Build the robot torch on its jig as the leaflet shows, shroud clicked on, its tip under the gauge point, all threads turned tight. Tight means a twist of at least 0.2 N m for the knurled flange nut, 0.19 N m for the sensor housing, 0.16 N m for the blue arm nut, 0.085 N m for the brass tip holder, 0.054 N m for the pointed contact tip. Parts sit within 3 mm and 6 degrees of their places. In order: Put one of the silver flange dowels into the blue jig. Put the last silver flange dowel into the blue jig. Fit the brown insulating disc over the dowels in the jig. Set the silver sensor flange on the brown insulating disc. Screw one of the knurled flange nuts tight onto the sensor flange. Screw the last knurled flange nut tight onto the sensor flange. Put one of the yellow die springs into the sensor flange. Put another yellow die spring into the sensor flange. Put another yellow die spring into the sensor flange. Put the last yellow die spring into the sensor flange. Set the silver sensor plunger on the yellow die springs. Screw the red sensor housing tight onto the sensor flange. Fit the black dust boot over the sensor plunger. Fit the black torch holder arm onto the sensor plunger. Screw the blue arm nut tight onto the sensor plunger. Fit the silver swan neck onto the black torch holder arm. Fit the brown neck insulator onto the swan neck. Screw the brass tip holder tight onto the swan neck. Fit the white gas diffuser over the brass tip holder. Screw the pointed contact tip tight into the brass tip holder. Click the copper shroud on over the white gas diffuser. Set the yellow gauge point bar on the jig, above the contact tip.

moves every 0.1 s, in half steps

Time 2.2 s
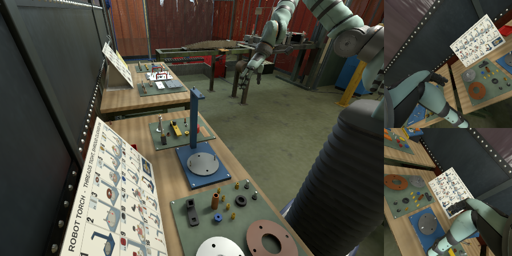C533 R560558421500600500420500440080t513490603i518589604m503590605e616472483 L609531348500600500580500560081t513510603i518411604m503410605e674480303

R503496500 L503498500
L508498494
L514498480
L522502464
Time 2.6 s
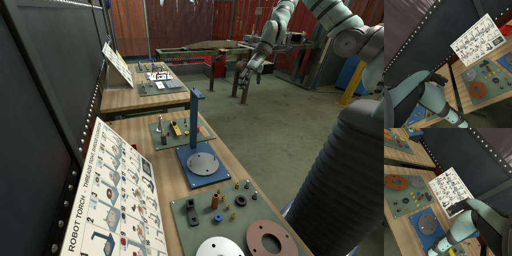C533 R560558421500600500420500440080t513490603i518589604m503590605e616472483 L611531346500600500580500560081t513510603i518411604m503410605e675480301

L532504449
L540504432
L546506422
L547508417e565526440
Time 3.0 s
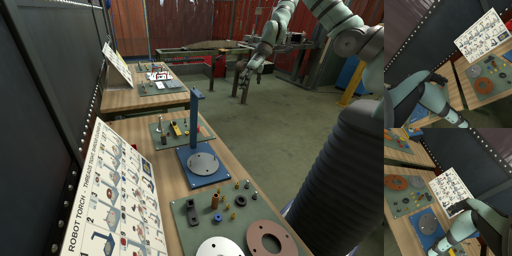C533 R560558421500600500420500440080t513490603i518589604m503590605e616472483 L619533330500600500580500560081t513510603i518411604m503410605e686483290

L548508416e570530443
L548508416e577526450
L547508417e580526457
L548508416e583530462
